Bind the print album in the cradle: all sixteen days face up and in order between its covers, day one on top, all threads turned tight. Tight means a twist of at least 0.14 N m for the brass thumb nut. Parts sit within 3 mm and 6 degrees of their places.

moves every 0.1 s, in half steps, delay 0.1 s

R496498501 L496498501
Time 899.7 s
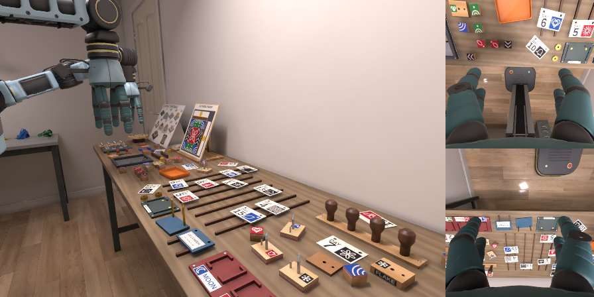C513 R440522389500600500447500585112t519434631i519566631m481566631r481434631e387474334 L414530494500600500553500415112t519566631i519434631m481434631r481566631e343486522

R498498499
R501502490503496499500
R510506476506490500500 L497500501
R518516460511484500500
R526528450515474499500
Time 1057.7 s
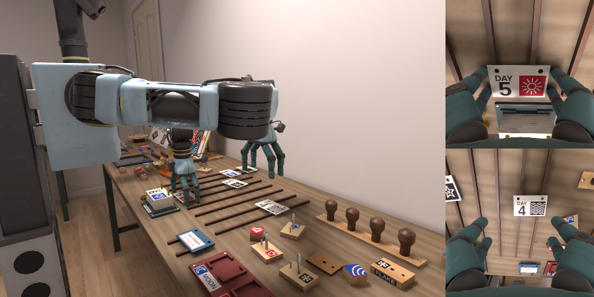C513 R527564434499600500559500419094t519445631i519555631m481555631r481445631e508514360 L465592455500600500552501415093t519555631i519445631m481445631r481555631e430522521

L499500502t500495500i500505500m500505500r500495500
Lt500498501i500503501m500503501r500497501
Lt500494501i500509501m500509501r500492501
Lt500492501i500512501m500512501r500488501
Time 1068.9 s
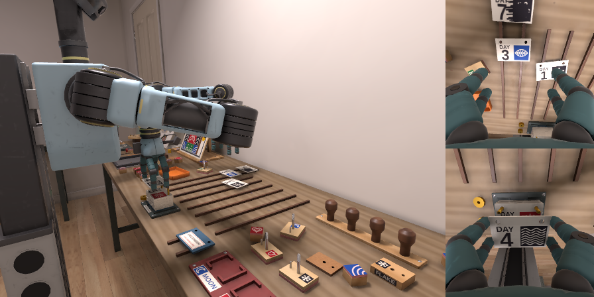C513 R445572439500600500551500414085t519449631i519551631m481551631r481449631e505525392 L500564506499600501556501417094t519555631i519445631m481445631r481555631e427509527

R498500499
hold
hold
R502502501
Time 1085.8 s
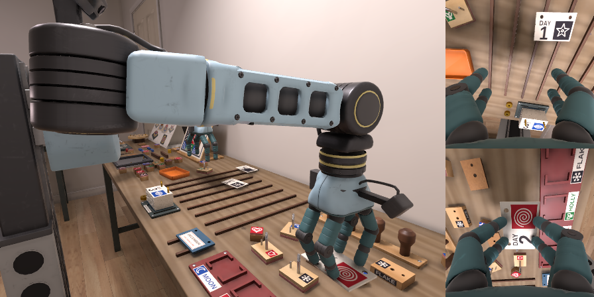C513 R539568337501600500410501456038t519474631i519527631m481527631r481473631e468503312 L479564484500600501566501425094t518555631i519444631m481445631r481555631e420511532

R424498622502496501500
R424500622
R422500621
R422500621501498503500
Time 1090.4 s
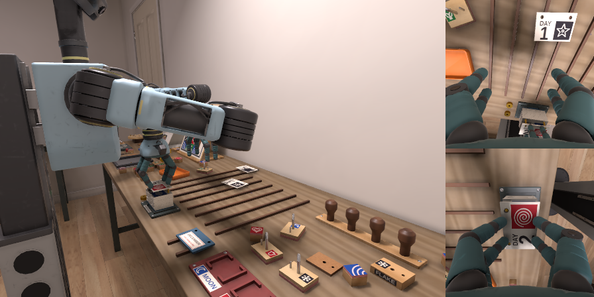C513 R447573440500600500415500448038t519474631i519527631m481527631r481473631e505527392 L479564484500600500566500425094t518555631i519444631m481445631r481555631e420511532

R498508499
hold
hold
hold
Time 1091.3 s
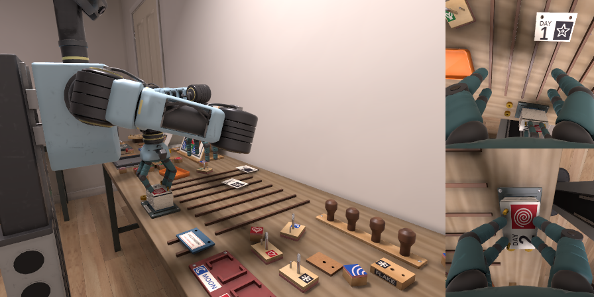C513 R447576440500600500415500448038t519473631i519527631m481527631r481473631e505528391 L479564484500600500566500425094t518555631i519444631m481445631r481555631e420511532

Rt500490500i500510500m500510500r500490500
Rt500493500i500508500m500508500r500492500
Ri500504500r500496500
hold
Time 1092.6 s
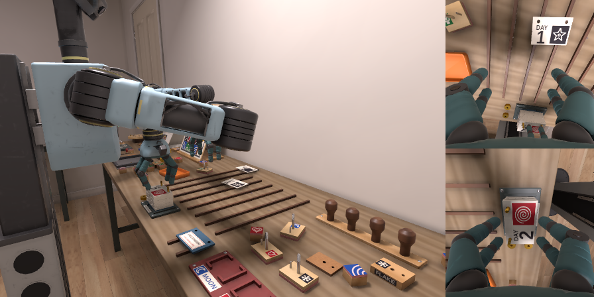C513 R448571440500600500415500447056t519464631i519536631m481536631r481464631e505527391 L483565484500600500566500425094t518555631i519444631m481445631r481555631e422511531

R590464459500434500500 L604522494
R606480452500422500500t500494500i500506500m500506500r500494500 L606528493
R610490445500416500500t500482500i500518500m500518500r500482500 L591546494
R608492440500414500500t500482500i500519500m500519500r500481500 L569562496
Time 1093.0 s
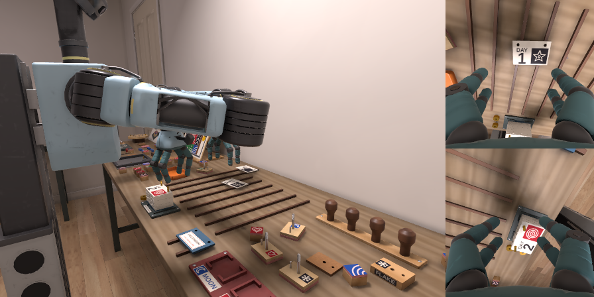C513 R464566433499600501442500418061t519461631i519538631m481538631r481462631e509521375 L501569483499600500566501425094t518555631i519444631m481445631r481555631e432512521

R603494434499414497500 L539566499
R598494430499414497500 L517556500
R595494423499412497500 L504536501
R590494417501412498500
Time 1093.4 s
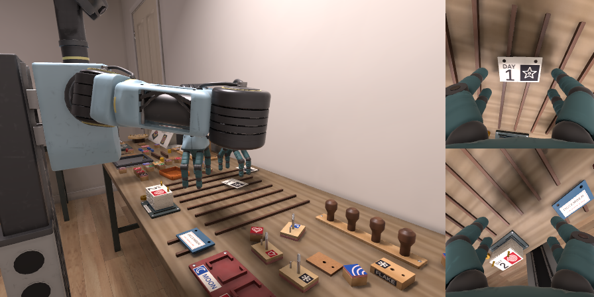C513 R482565422499600500490500401093t519445631i519555631m481555631r481445631e505516352 L508580483499600500566501425094t518555631i519444631m481445631r481555631e438517512

R583494413501414498500
R579496413499420497500
R564496427499432497500
R547496444499448497500
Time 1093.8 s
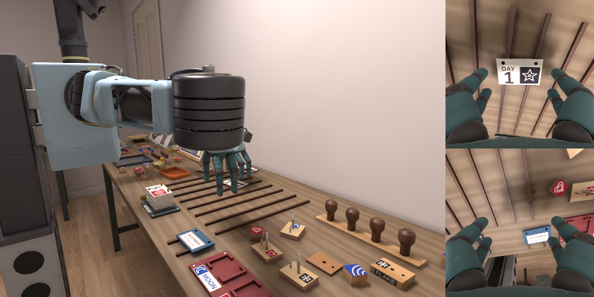C513 R498564407499600501539501408094t519445631i519555631m481555631r481445631e495512332 L508581483500600501566501425094t518555631i519444631m481445631r481555631e438518512

R526498469498468499500
R511498487
hold
hold
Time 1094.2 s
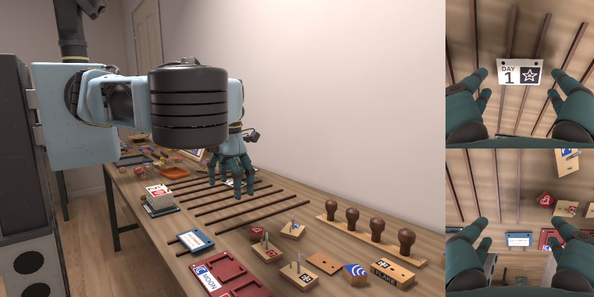C513 R503564401499600500555501417094t519445631i519555631m481555631r481445631e489510326 L508581483500600501566500425094t518555631i519444631m481445631r481555631e438518512

hold
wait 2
R497498503
hold
R497498503
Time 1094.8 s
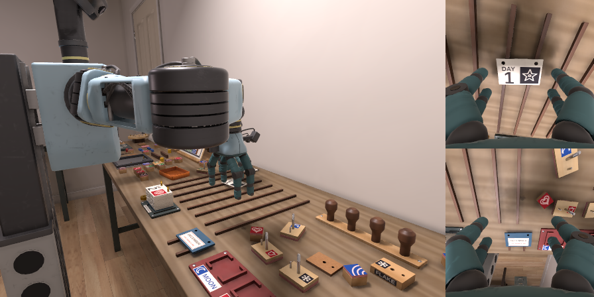C513 R503564401499600500555500417094t519445631i519555631m481555631r481445631e490510326 L508581483500600501566500425094t518555631i519444631m481445631r481555631e438518512

hold
hold
L496518499500502500500
L496538499
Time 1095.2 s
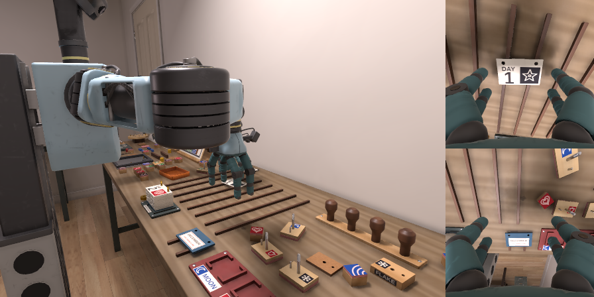C513 R503564402499600500555500417094t519445631i519555631m481555631r481445631e490510327 L508581483500600501566500425094t518555631i519444631m481445631r481555631e438518512

L496554499500502500500
L496556499
L496542499
L496524499t500495500i500506500m500506500r500494500
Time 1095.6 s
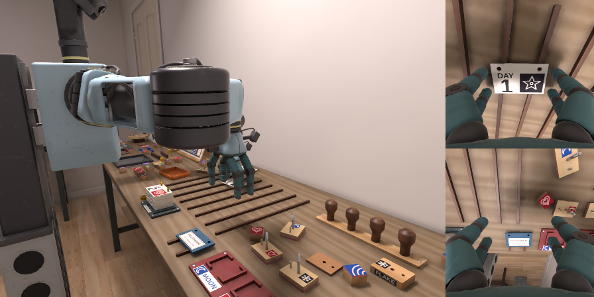C513 R503564402499600500555500417094t519445631i519555631m481555631r481445631e490510327 L508590483499600501566501424094t518555631i519444631m481445631r481555631e438521511

L497508501
Lt500495500r500494500
Li500501500m500501500r500499500
Lt500496501i500506501m500506501r500493501
Lt500492501i500512501m500512501r500488501
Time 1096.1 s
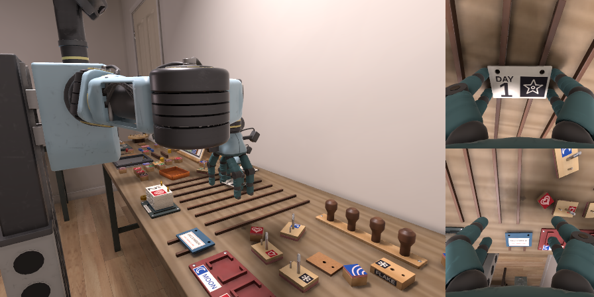C513 R502564402499600500555500417094t519445631i519555631m481555631r481445631e490510327 L508592483500600500565500424087t518551631i519448631m481448631r481551631e438523510

Li500513501m500513501r500487501
L497500501
L497496501i500511501m500511501
L497474501
L497446501
L496412499
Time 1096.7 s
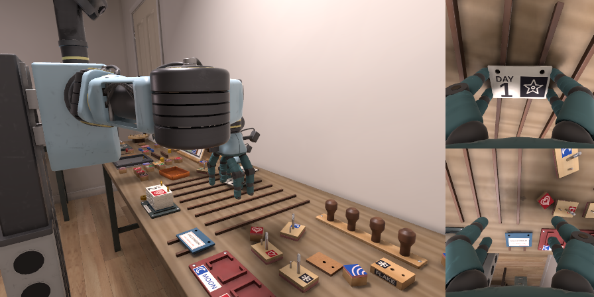C513 R503564402499600500555500417094t519445631i519555631m481555631r481445631e490510327 L508590483500600500566500424085t518551631i519449631m481449631r481551631e438522510

L490392492500502500500
L469398474500504500500
L445420451500508500500
L423450429500510500500
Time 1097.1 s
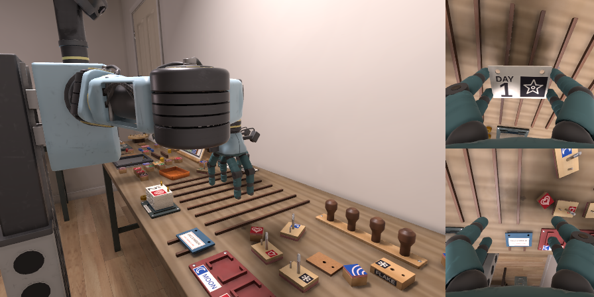C513 R503564402499600500555500417094t519445631i519555631m481555631r481445631e490510327 L506573480500600501565500424085t518551631i519449631m481449631r481551631e437515514

L413472417499512502500
L406484412499514502500
L404488410499514502500
L406490410499514502500
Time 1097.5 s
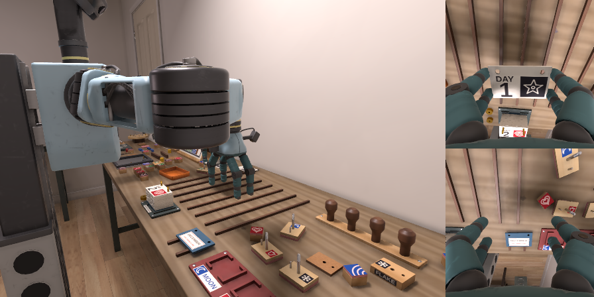C513 R502564402499600500555500417094t519445631i519555631m481555631r481445631e490510327 L492568466501600501559500419085t518551631i519449631m481449631r481551631e435512517

L409492413499512502500
L423494429499510502500
L439494445499508502500
L462496468
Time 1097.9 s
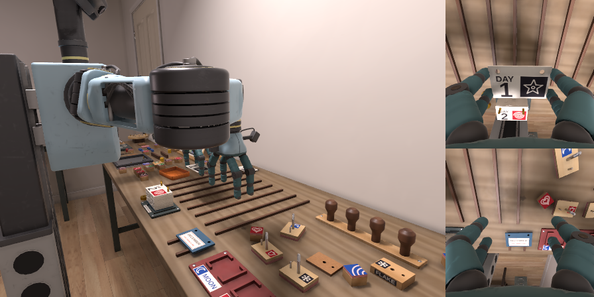C513 R502564402499600500555500417094t519445631i519555631m481555631r481445631e490510327 L477566452501600501553501415085t518551631i519449631m481449631r481551631e436512516

L482498485
hold
hold
hold
B496501500
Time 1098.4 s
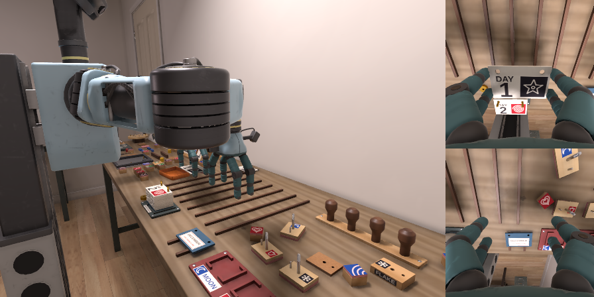C513 R503564402499600500555500417094t519445631i519555631m481555631r481445631e490510327 L474566449500600501552501414085t518551631i519449631m481449631r481551631e436512515

B484505500
B469510500
B458513500
B457514500
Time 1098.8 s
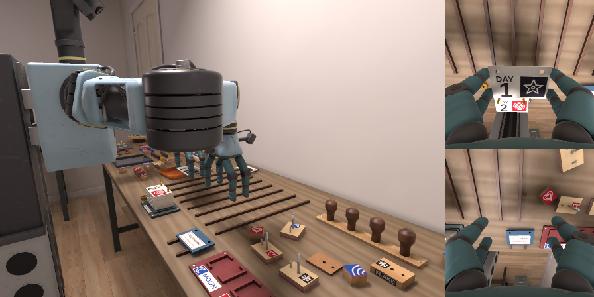C513 R498564401499600500555501417094t519445631i519555631m481555631r481445631e483510325 L469567448499600501552501414085t518551631i519449631m481449631r481551631e430512514

B465511500
B480507500
hold
hold
